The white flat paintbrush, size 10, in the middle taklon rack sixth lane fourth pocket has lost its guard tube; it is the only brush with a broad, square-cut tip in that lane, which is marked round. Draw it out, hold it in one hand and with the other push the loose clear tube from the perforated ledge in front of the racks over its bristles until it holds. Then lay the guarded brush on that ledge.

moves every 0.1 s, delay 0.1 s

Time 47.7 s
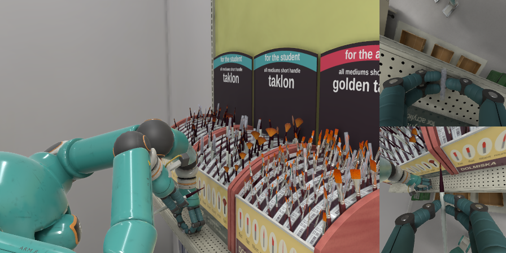C509 R487584488535568564542550424003t500490645i512509646m488510646e465583386 L492632558500600500439500579006t500513628i512490630m488490630e474547491

hold
hold
L500493500t500496499i500503499m500503499
L500486500t500493496i500506497m500506497
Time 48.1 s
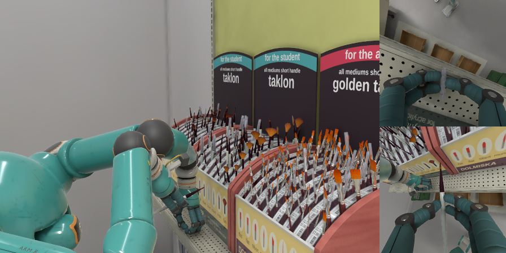C509 R487584488535568564542550424003t500490645i512509646m488510646e465583386 L492631558500600500439500579005t500512629i512490630m488490630e473546490

L501479498499498500500t500491495i500508496m500508496
L501476496498495501500
L501480493497490503500t500491494i500508496m500508496
L502487490496486504500
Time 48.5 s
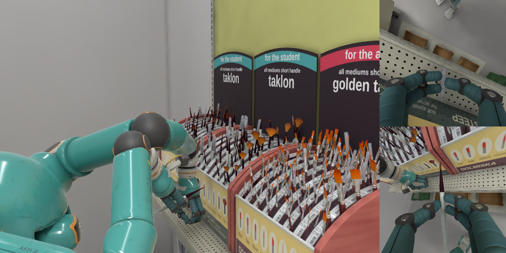C509 R487584488535568564542550424003t500490645i512509646m488510646e465583386 L492622556499600497433501574003t500511629i512491630m488491630e471542490

L502491489495484505500
L502491489494484505500
L502491488494483504500
L501491488494483504500
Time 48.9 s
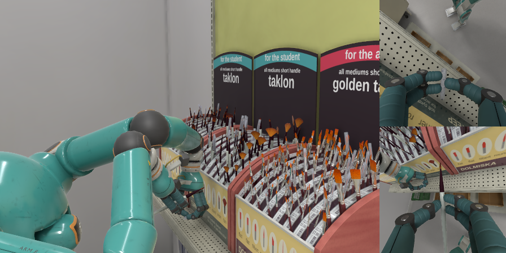C509 R487584488535568564542550424003t500490645i512509646m488510646e465583386 L493618551494599488417501555003t500511629i512491630m488491630e471541490

L501491488494483504500
L502491488493483504500
L502491488493484505500
L501491489494484505500e499493504
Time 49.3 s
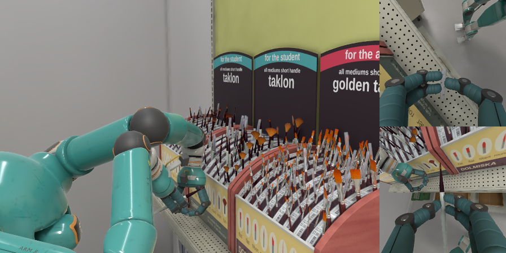C509 R487584488535568564542550424003t500490645i512509646m488510646e465583386 L494614545492597477405499533003t500511629i512491630m488491630e471539491

L501491488494483504500
L502491488494483504500
L502491488494484505500
L502490488494484504500
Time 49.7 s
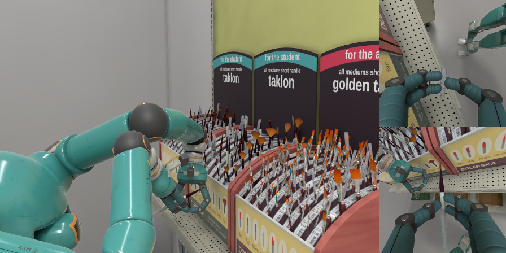C509 R487584488535568564542550424003t500490645i512509646m488510646e465583386 L494610540492594467400495508003t500511629i512491630m488491630e470537492

L503490488494483504500
L503489488494483504500
L504488488494483505500
L505488487494483505500
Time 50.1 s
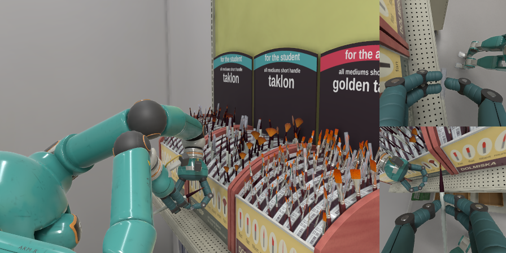C509 R487584488535568564542550424003t500490645i512509646m488510646e465583386 L496605534496590457402488483003t500511629i512491630m488491630e469535492

L506488487494484504500
L506487486493484504500
L506487486493483504500
L507486486494483504500
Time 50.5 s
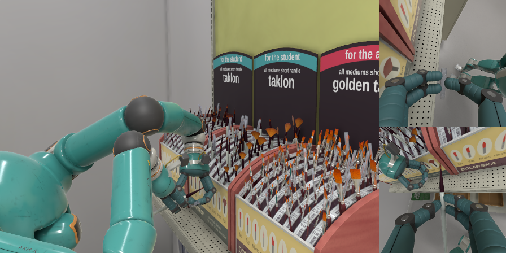C509 R487584488535568564542550424003t500490645i512509646m488510646e465583386 L498600528502586449410479461003t500511629i512491630m488491630e468532492

L508485486494484504500
L508485486493484504500e493491497
L509485486493483504500e491490496
L510484486493483504500
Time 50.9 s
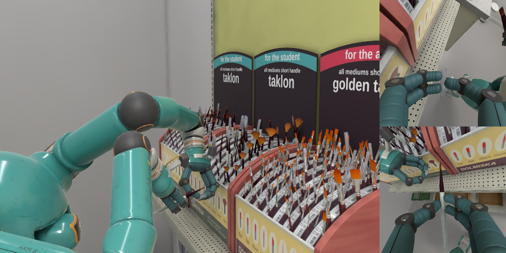C509 R487584488535568564542550424003t500490645i512509646m488510646e465583386 L502593522511581442424469443003t500511629i512491630m488491630e464529490

L510484485494484504500
L509484485494484505500
L509484485493483504500
L509484485493483504500
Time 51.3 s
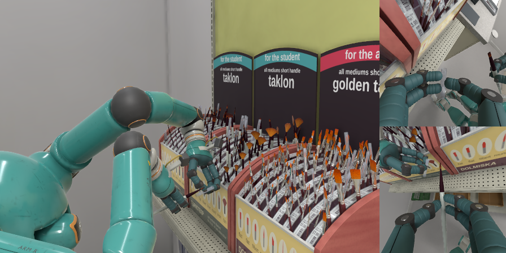C509 R487584488535568564542550424003t500490645i512509646m488510646e465583386 L507586515521576439442459429003t500511629i512491630m488491630e460527486

L509484485494484504500
L510484485494484504500
L510484485493483504500
L509484485493483504500
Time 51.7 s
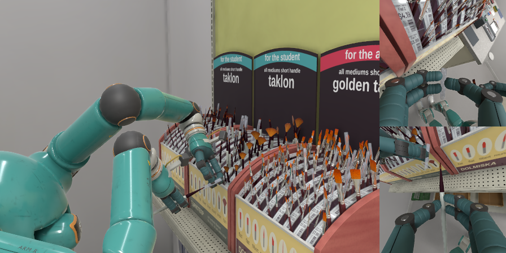C509 R487584488535568564542550424003t500490645i512509646m488510646e465583386 L511579509531572438464449422003t500511629i512491630m488491630e454525482

L509485486494484504500
L509486486494485504500
L508487487494486504500
L506489489495487503500
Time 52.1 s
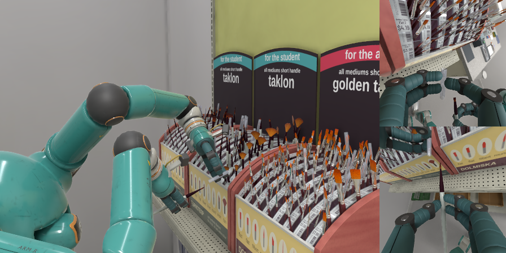C509 R487584488535568564542550424003t500490645i512509646m488510646e465583386 L515572503541569440485440421003t500511629i512491630m488491630e448524477

L501495489497490502500
L495502488498494501500
L492506490499497501500
L491508493
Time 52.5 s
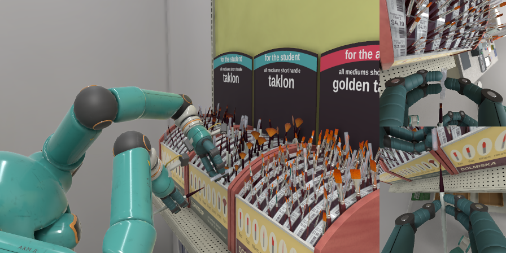C509 R487584487535568564542550424003t500490645i512509646m488510646e465583386 L514572498546568442495437422003t500511629i512491630m488491630e443526472

L494505497
L498502499
hold
hold
L500501500
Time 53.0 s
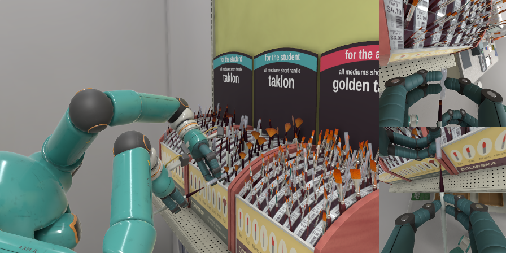C509 R487584488535568564542550424003t500490645i512509646m488510646e465583386 L512574497546568442495437422003t500511629i512491630m488491630e442527470

L499503500499500502500e500496503
L498505500499500503500e501497503
L498504500
L498502500
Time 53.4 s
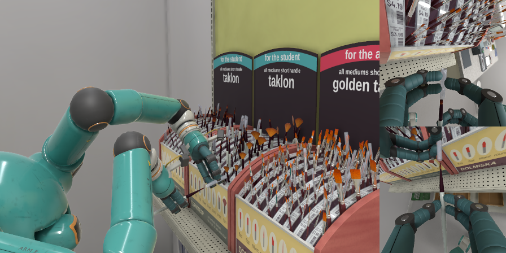C509 R487584488535568564542550424003t500490645i512509646m488510646e465583386 L512575497544568442497436423003t500511629i512491630m488491630e442526471

L498501499
L497501499
L497501499
L496501499
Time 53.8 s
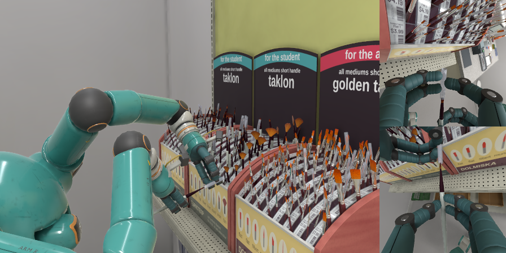C509 R487584488535568564542550424003t500490645i512509646m488510646e465583386 L511576497544568442497436423003t500511629i512491630m488491630e442527470

L496501499
L496502499
hold
hold
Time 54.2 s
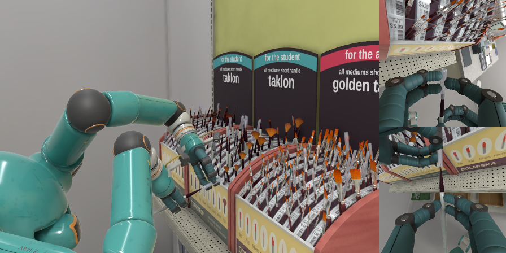C509 R487584488535568564542550424003t500490645i512509646m488510646e465583386 L509576496544568442497436423003t500511629i512491630m488491630e441527470

L500500500
L496501499
L490504497
L487505496
L487505496
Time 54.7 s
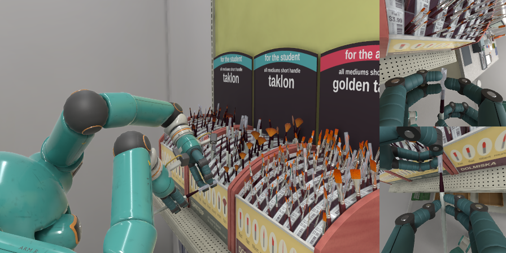C509 R487584488535568564542550424003t500490645i512509646m488510646e465583386 L506578495544568442497436423003t500511629i512491630m488491630e439528468

L488505497
L490504497
L492503497
L493503498
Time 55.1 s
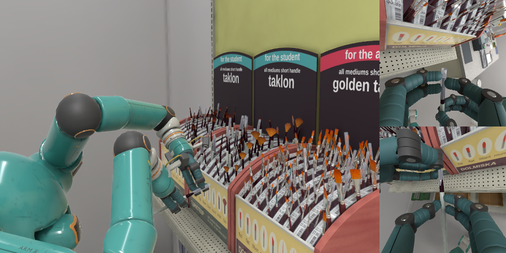C509 R487584488535568564542550424003t500490645i512509646m488510646e465583386 L501579494544568442497436423003t500511629i512491630m488491630e436529466

L495502499
L497501499
L497502499
hold
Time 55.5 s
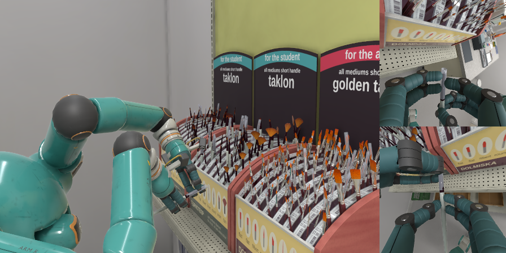C509 R487584488535568564542550424003t500490645i512509646m488510646e465583386 L500580494544568442497436423003t500511629i512491630m488491630e435530465

L498501500
L498501500
L498501499
L498501499
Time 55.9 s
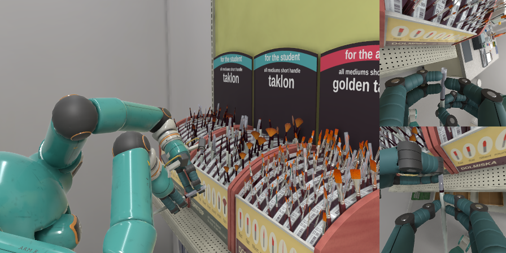C509 R486584488535568564542550424003t500490645i512509646m488510646e465583386 L499580493544568442497436423003t500511629i512491630m488491630e435530465

L498501499
hold
L498501500
L497501500
hold
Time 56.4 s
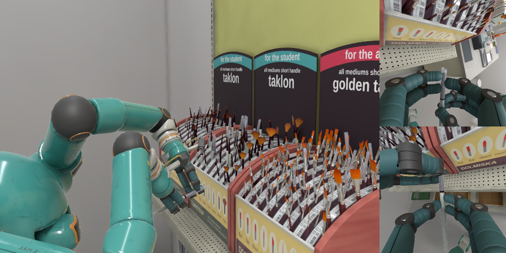C509 R486584488535568564543550424003t500490645i512509646m488510646e465583386 L499580493544568442497436423003t500511629i512491630m488491630e434530464

hold
L498502499i500506497m500507496
Lt500496498i500503499m500503499
Lt500501500i500499500m500499500
Lt500502500i500498500m500498500
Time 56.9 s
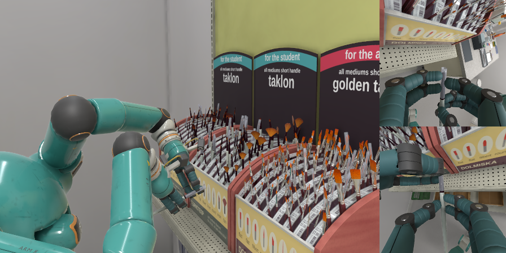C509 R486584487535568564542550424003t500490645i512509646m488510646e465583386 L499580493544568442497436423004t500512629i512491630m488491630e434530464

Lt500503500i500497500m500497500
Lt500504500i500496500m500496500
Lt500506500i500493500m500493500
L500500500
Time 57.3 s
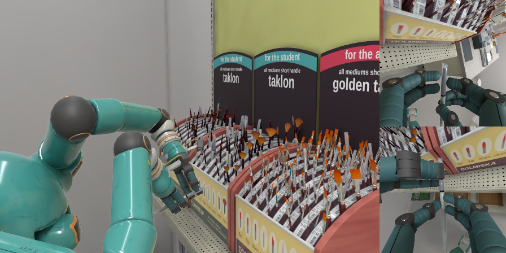C509 R487584488535568564542550424003t500490645i512509646m488510646e465583386 L498581493544568442497436423012t500516629i512487630m488487630e434530464

Lt500503500
L500499500
L498496503500499500500
L496492506
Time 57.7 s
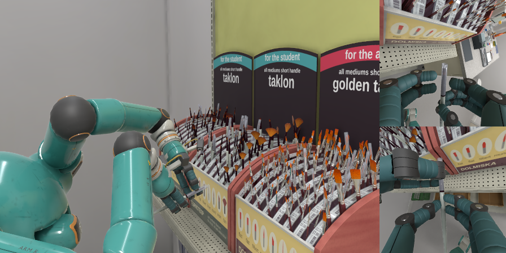C509 R487584488535568564542550424003t500490645i512509646m488510646e465583386 L498580494544568442497436423019t500519629i512483630m488483630e434530464

L496490508
L496489509
L498488511
R500500501499499500500 L499487512
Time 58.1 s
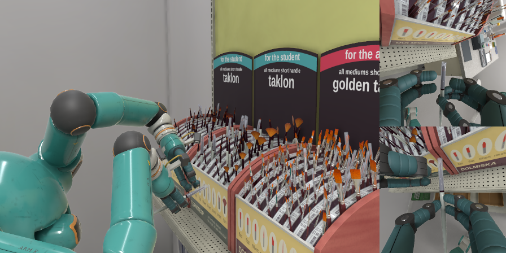C509 R487584488535568564542550424003t500490645i512509646m488510646e465583386 L496575498545568442497436423019t500519629i512483630m488483630e434526467

R502502505497496499500 L499488515
R503505510496492497500 L497489517
R504507514494488496500 L495491519
R505508516492486496500 L494493520500501500500
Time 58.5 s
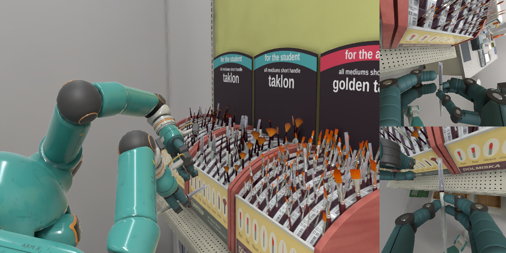C509 R488586491530571564552543427003t500490645i512509646m488510646e467582390 L495571505545568442497436423019t500519629i512483630m488483630e437521472

R506509517491485495500 L493494521
R506510518491485495500 L493494521
R506509518492484495500 L493494521e505486517
R505509518492484495500 L493494521e504485519
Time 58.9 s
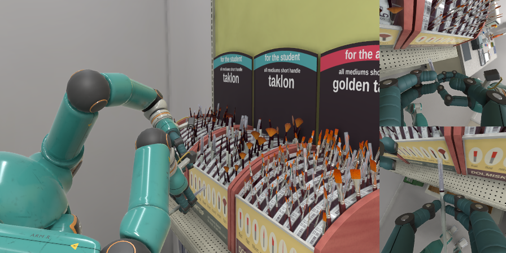C509 R491590500520578559573529438003t500490645i512509646m488510646e469579398 L492568515544568442497436423019t500519629i512483630m488483630e440515479

R505509519491484495500 L493493521
R505509519491485495500 L493493520501501501500
R505509518491485495500 L494494519
R506511518492484495500 L494495518
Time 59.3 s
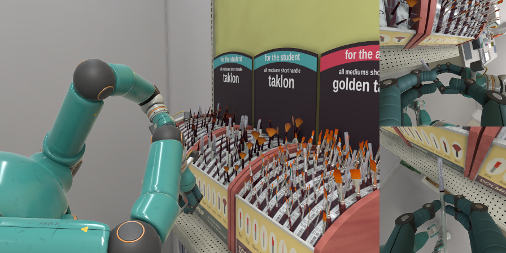C509 R493595508512585552588516454003t500490645i512509646m488510646e471575409 L489565524543569442497437423019t500519629i512483630m488483630e442510487

R506512518492484495500 L494495517
R506513518492484494500 L495495516500501500500
R506514518492484494500 L495495516
R505516518493483494500 L495496515
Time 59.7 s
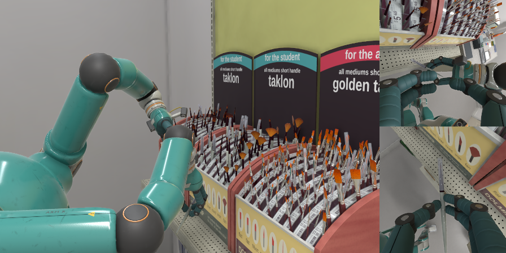C509 R495601515507590544597505476003t500490645i512509646m488510646e471573421 L486563531542569441496437423019t500519629i512483630m488483630e444507493

R505518518494483494500 L495496513
R506519518494484494500 L496496512
R506520518494484494500 L496496512
R506521518494483494500 L497497511
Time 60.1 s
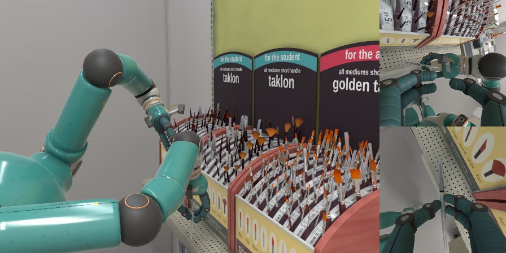C509 R497608522504592538600496498003t500490645i512509646m488510646e469573432 L485561535542569441496437423019t500519629i512483630m488483630e444504498

R506521516495484495500 L497497509
R505519514495486495500 L497498508500501501500
R504516512496488495500 L497498507
R503514511497489496500 L498498506
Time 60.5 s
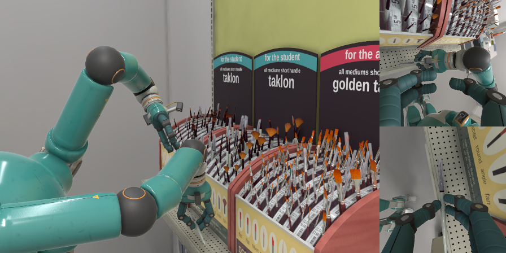C509 R499616528503595532597490520003t500490645i512509646m488510646e465573443 L483560539541569441496437423019t500519629i512483630m488483630e445503502

R503511509497491497500 L499498504
R503508507498494497500
R502505504499497498500
hold
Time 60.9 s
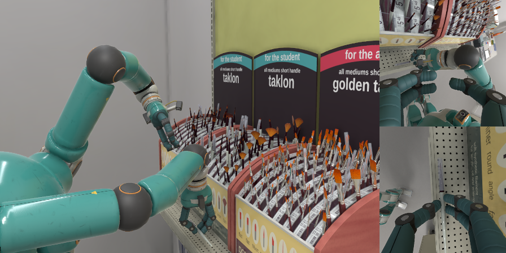C509 R500620531503596529595488530003t500490645i512509646m488510646e463574449 L483560540541569441496437423019t500519629i512483630m488483630e445503503

hold
hold
R502505501t500515493m500485493
R505511501
R505513502
